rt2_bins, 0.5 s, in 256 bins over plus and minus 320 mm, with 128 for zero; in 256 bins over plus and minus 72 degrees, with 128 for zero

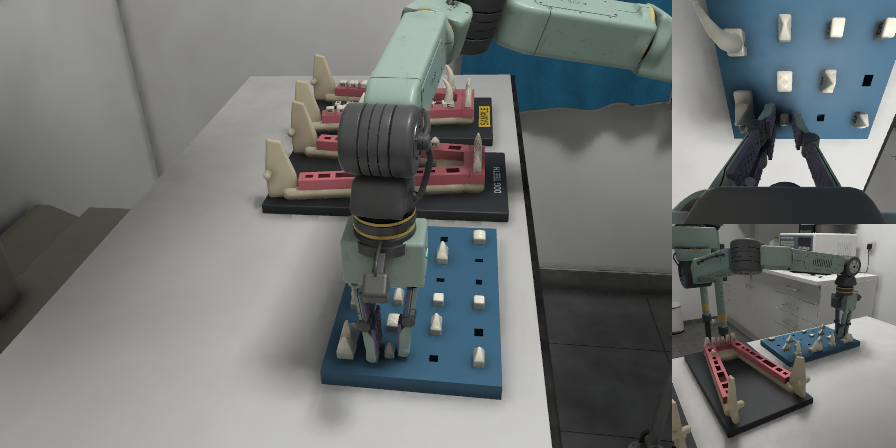R 657 406 44, 0 -1 -100, -100 4 0, 21. Camera 599 960 538, 16 -84 -52, -99 -15 -7

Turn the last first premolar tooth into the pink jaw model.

0 128 128 127 128 128 128 239
